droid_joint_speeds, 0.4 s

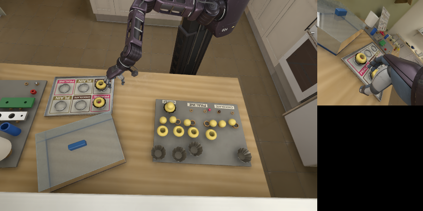R joints 65 121 -89 90 -117 61 -90, 134 -701 111, 3 -1 -100, -25 -97 1, 50, tips 12 8 105, 20 71 106, 5 70 106, -9 35 54, -18 32 49. Torso joints 648. Base. Camera 628 -788 770, -39 29 -87, 48 87 7

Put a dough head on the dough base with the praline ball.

[0.00, -0.11, 0.15, 0.58, -0.26, 0.12, 0.22, 0.38, 0.000, 0.000, 0.000, 0.000, 0.000, 0.000, 0.000, 0.000, 0.000, 0.000, -0.003, 0.004, -0.001, -0.001, 0.003, 0.002, 0.000, 0.000, 0.000]
